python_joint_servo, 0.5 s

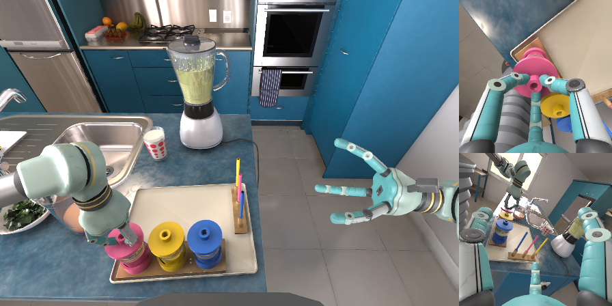R joints 4 49 6 116 153 -75 48, 395 -210 292, 21 98 0, 98 -21 0, 142, tips 0 -82 146, 71 41 147, -71 41 146. L joints 62 56 -64 135 125 -127 -61, 353 252 146, 0 0 -100, 100 -1 0, 18, tips 0 15 145, 15 -9 145, -15 -8 145. Torso joints 503. Base. Head 0 43. Camera 110 0 643, 73 0 -68, 0 -100 0
right.servo_j([0.066, 0.863, 0.099, 2.024, 2.673, -1.301, 0.835])
right.gripper.move(0.142)
right.move_thumb(0.000, -0.082, 0.146)
right.move_index(0.071, 0.041, 0.147)
right.move_middle(-0.071, 0.041, 0.146)
left.servo_j([1.076, 0.986, -1.120, 2.356, 2.188, -2.223, -1.071])
left.gripper.move(0.018)
left.move_thumb(0.000, 0.015, 0.145)
left.move_index(0.015, -0.009, 0.145)
left.move_middle(-0.015, -0.008, 0.145)
torso.move(0.503)
base.move(0.000, 0.000, 0.000)
head.move(0.001, 0.750)

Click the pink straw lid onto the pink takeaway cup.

right.servo_j([0.063, 0.863, 0.101, 2.026, 2.673, -1.300, 0.834])
right.move_thumb(0.000, -0.081, 0.147)
left.servo_j([1.123, 0.992, -1.128, 2.364, 2.235, -2.230, -1.053])
left.gripper.move(0.003)
left.move_thumb(0.000, -0.007, 0.131)
left.move_index(-0.015, 0.009, 0.123)
left.move_middle(0.014, 0.008, 0.123)
